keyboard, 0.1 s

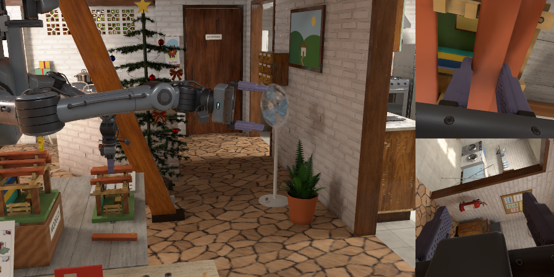R 134 194 1063, 96 10 -25, 7 -99 -13, 94. L -489 660 1988, 0 100 0, 17 0 -99, 33. Base. Camera 1692, 0 25 97, 100 1 0

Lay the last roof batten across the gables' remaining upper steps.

L> f2 x33
